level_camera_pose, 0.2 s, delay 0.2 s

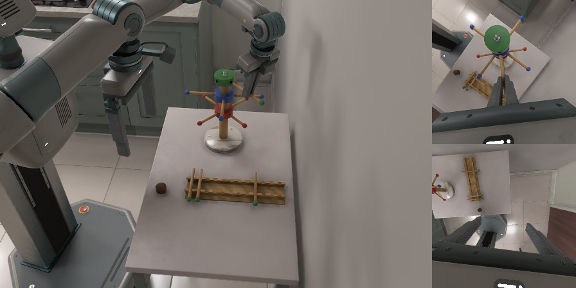R -170 599 674, 0 100 0, -30 0 -95, 128. L 101 792 1065, -16 97 18, 77 0 64, 8. Base. Camera 1082, 0 69 72, 100 0 0
R457650419500600500470500405128 L525698516484597518577500564008 B500500500

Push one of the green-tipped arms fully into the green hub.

R458650419 L524698517484597518577500564000
